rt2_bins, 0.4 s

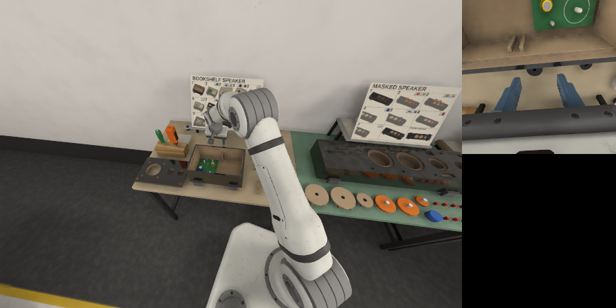R 543 460 148, 20 5 -98, -23 97 1, 54. Base. Head 21 51. Camera -6 177 806, 58 22 -78, 35 -94 0

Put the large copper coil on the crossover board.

0 166 128 94 123 145 128 115 128 128 128 128 128
